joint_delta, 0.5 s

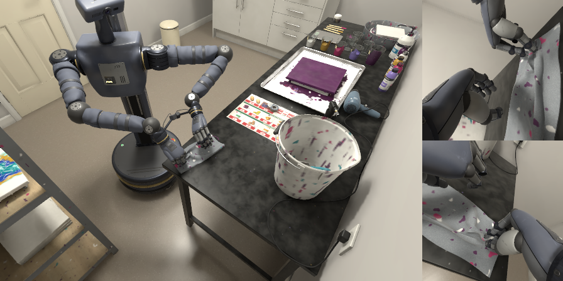R joints 78 -17 -92 60 -121 50 -134, 515 295 20, -6 13 -99, 74 67 4, 0, tips 15 39 125, 24 50 126, 6 51 126, -10 43 56, -22 42 51. L joints 93 95 -119 135 -5 -52 61, 467 417 69, 47 46 -75, -88 28 -37, 36, tips 15 -21 124, 21 -72 125, 4 -72 125, -12 -73 122, -27 -75 109. Torso joints 558. Camera 1177 351 898, -66 8 -75, 12 99 0

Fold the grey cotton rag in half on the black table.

R495498499492501493497500t502518493i498492497m500491496r500500500l501499500 L500500500500500500500500t500500500i500499500r500500500l500500500
